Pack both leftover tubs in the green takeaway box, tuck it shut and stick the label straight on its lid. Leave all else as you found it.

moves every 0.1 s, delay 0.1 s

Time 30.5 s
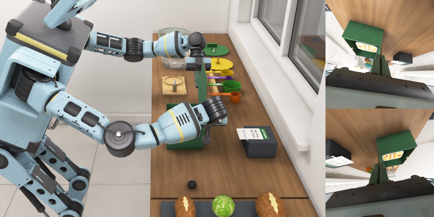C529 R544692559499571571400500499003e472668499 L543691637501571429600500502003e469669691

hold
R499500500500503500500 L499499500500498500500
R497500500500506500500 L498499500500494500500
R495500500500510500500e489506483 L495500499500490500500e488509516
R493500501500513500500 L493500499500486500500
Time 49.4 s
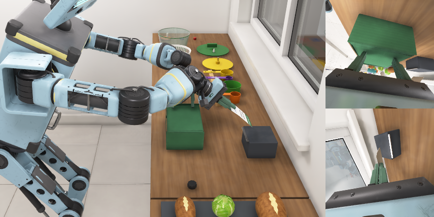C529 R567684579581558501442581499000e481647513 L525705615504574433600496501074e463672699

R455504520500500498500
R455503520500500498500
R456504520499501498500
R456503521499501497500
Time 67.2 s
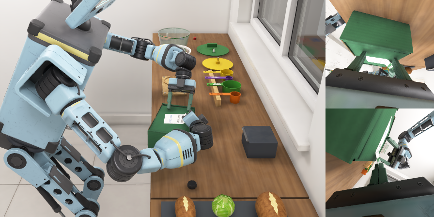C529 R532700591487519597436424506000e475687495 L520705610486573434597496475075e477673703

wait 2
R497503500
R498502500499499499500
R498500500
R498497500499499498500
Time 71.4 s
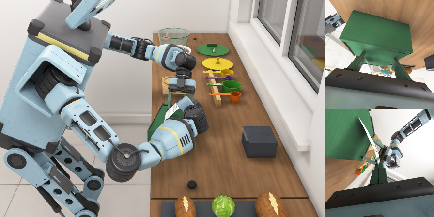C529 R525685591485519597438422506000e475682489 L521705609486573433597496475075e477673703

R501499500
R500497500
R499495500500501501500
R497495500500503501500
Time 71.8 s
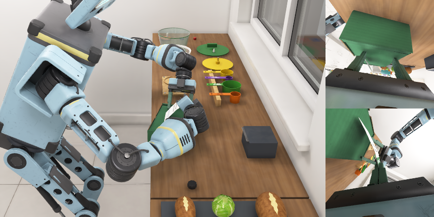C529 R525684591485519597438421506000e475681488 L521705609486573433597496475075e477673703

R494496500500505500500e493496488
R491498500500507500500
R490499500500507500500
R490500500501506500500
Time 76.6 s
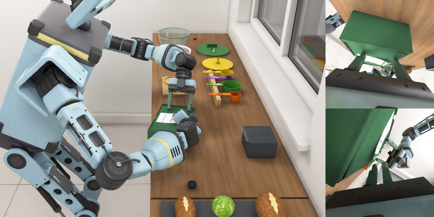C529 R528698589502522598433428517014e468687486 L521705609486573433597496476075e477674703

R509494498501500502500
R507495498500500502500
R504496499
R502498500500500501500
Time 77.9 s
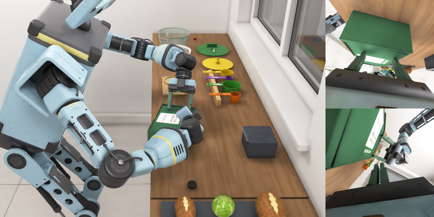C529 R528693589498519598440422514004e470685486 L521705609486573433597496476075e477674703

R491499503495494489500
R492502504494493486500
R493503504493492485500e507491500
R493503503493491484500e508490500
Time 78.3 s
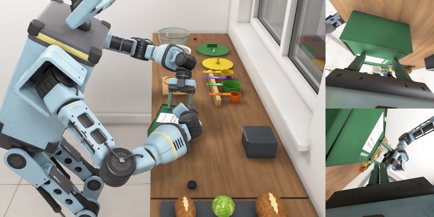C529 R524693591492528596426434513004e472682486 L521705609486573433597496476075e477673703

R494502502493492484500
R494503503493493484500
R494503503494492484500
R494503503494492485500
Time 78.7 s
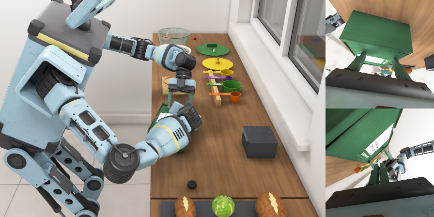C529 R521694592489540591411456509004e474679486 L521705609486573433597496476075e477674703

R494502503493492485500
R494502503493492484500
R494502503493492484500
R494503503493493484500
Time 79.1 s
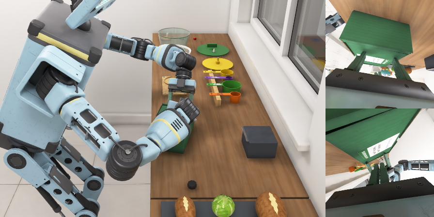C529 R518695593489551585402479501004e476677486 L521705609486573433597496476075e477674703

R495502502494492484500
R495503502494492485500e505491500
R495503503493492485500
R495502503493493484500
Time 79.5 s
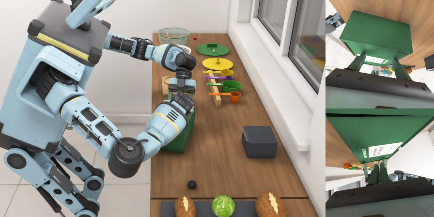C529 R516696594492560580400499491004e478674486 L521705609486573433597496476075e477673703

R495502502493493484500
R495502502493492485500
R496502503494492485500
R496502503494492484500
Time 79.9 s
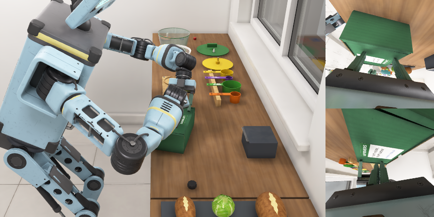C529 R513697595500570572406524477004e480671487 L521705609486573433597496476075e477673703

R495502502493492484500
R496501502493492484500
R496501503494492484500
R496501503494493485500
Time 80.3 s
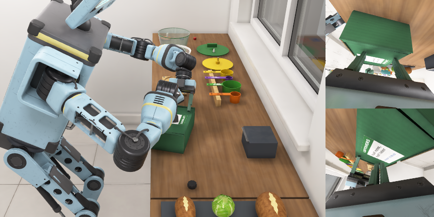C529 R511697596508575566416541464004e482669488 L521705609486573433597496476075e477673703

R496501502493493485500
R496501503493492484500
R496501503493492484500
R496501503494492484500
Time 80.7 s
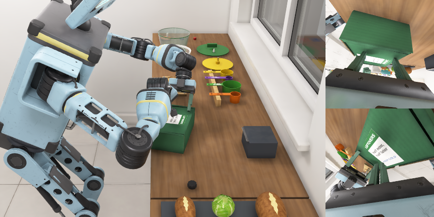C529 R509698597521578559435556449004e484668490 L521705609486573433597496476075e477673703

R496502503494493485500
R495504503494494487500
R494507503495494489500
R493512503497496493500
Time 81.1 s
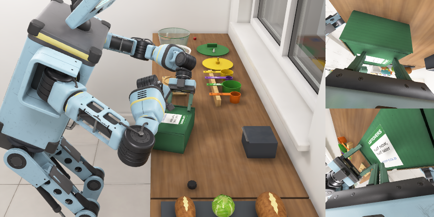C529 R507699598532577555454563438004e485668492 L521705609486573433597496476075e477673703

R492515502499498497500e498506502
R494514502
R497512501
R499509500
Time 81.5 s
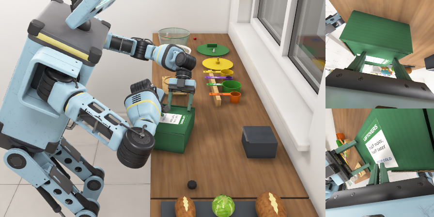C529 R504704599534576555460565435004e484671492 L521705609486573433597496476075e477673703

R501505500
R501505500
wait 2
R502504500
R504504499
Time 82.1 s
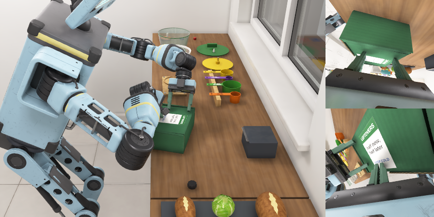C529 R503705599534576555460565435003e483671492 L521705609486573433597496476075e477673703

R509503498
R515502497499501500500
R522503495
R524503494
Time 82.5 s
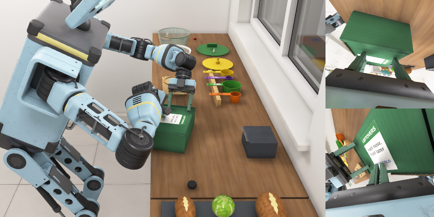C529 R507705598534576555460565435004e484670491 L521705610486573433597496476074e477673703

R525503493
R525503493
R526502493
R526502493
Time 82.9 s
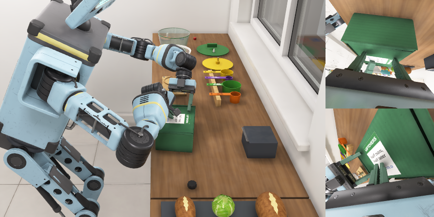C529 R516705596534576555460565435004e484668490 L521705610486573433597496476074e477673703

R524502493
R521502493
R517502495
R513502496
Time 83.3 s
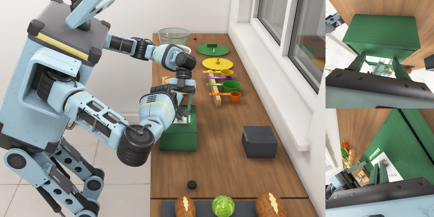C529 R523705594534576555460564435004e484666490 L521705609486573434597496476074e477673703

hold
R505502499
hold
hold
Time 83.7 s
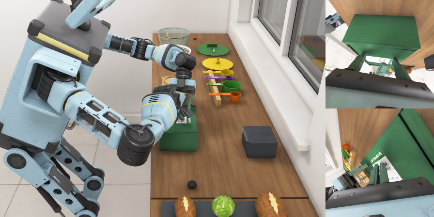C529 R525705594534576555460564435004e485666490 L521705609486573434597496476074e477673703

R505502499
R508502499
R513502498
R517502498
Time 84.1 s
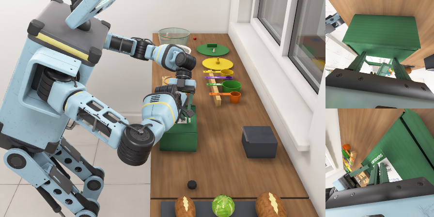C529 R527704593534577555459564435004e485665490 L521705609486573434597496476074e477673703

R519502497
R518502497
R515502497
R511502498
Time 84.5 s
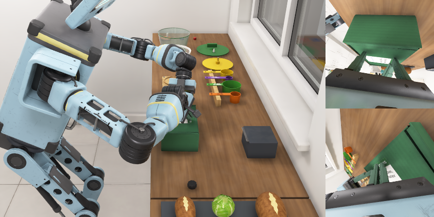C529 R533704593534577555459564435004e486665491 L521705609486573433597496476074e477673703

R508502499
hold
hold
hold
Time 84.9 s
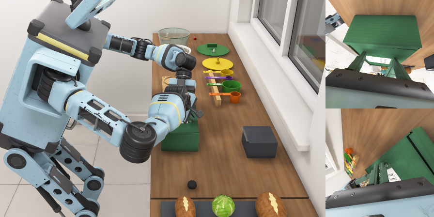C529 R534704593534577555459564435004e486664491 L521705609486573433597496476074e477674703

R502498499 L498502502
R502492498500500500511 L498496503501501500506
R503483494 L500485508501500499500
R504477488500500500530 L501472514501500499514
R508475478 L501467523
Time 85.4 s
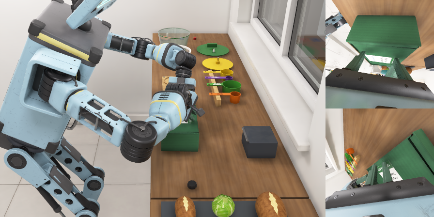C529 R536699590534577555459564435022e486661489 L521700612487574434597496476087e477670705

R511475469500500500540e491481479 L502466530500500500513
R514475462500500500531 L503468534
R514476461500500500540 L502471532500500500505
R513478462500500500529 L501477525
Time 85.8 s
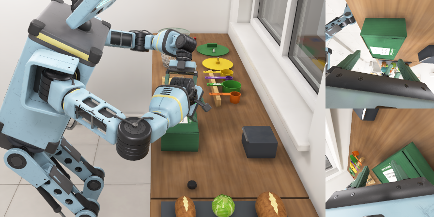C529 R541688576534577555459564435078e481654480 L521686625487574435597496476110e474664713

R512480467500500500525 L501485516
R509485475 L501494508
R506491483
R503496492
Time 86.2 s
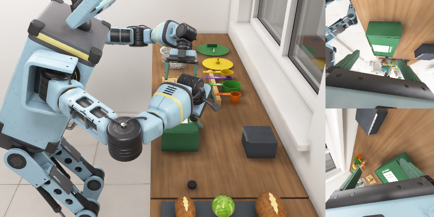C529 R545681563534577555459564435110e477651475 L522680631487575435597496476110e473662715

hold
hold
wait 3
R499501501
hold
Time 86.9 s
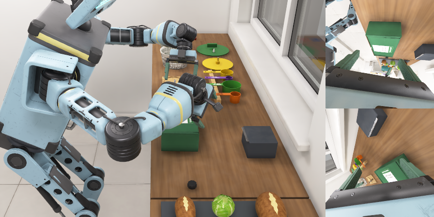C529 R546680562534577555459564435110e477650475 L522680631487575435597496476110e473662715

hold
hold
hold
hold
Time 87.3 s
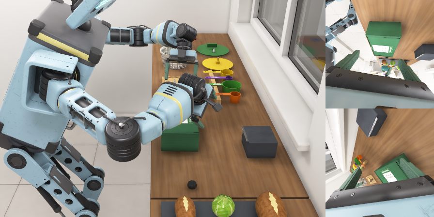C529 R546680562534577555459564435110e477650475 L522680631487575435597496476110e473662715

hold
hold
hold
hold
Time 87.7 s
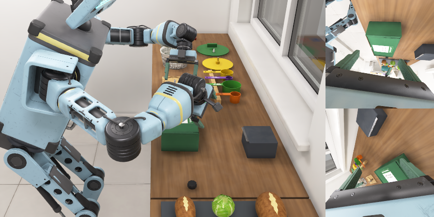C529 R546680562534577555459564435110e477650475 L522680631487575435597496476110e473662715

done
